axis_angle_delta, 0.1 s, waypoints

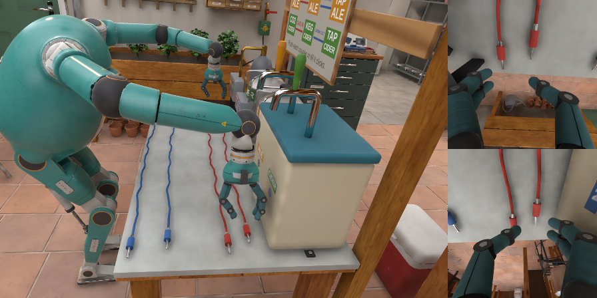R 494 -641 837, -3 -20 -98, 99 -13 0, 43, tips 0 -10 146, 12 50 146, -12 50 146. L 607 223 845, 3 20 -98, -99 13 -1, 59, tips 0 19 145, 12 -57 146, -12 -57 146. Base. Camera 277 -1194 1359, 25 83 -49, 97 -24 8

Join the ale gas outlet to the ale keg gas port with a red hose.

right position: 0.7 0.9 -3.5; rotation: 0.99 -0.13 -0.01 7.3; gripper: 4.6; thumb: 0.0 0.0 0.0; index: 0.0 0.3 0.1; middle: 0.0 0.3 0.1
left position: 0.5 -2.2 -4.0; rotation: -0.99 0.16 0.00 6.8; gripper: 5.9; index: 0.0 -0.1 0.0; middle: 0.0 -0.1 0.0
base: 0.0 0.0 0.0
